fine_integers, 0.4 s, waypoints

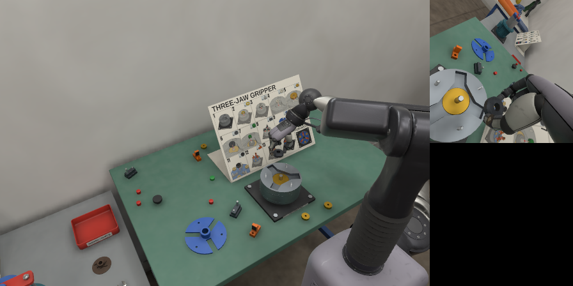R 501 -189 1021, 0 0 -100, 22 97 0, 18, tips 14 19 104, 12 61 105, 5 38 53, -8 37 47. Base. Camera -87 348 1721, 68 -35 -64, -49 -87 -5
50148,-18916,102114,3543,31212,25,1782,1371,1868,10426,1247,6055,10515,522,3766,5252,-840,3659,4693,0,0,0

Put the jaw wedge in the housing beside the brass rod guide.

47682,-17955,99804,1231,31403,45,256,1475,3170,10124,1453,4726,10234,521,3716,5319,-839,3669,4697,-15,-2,-4
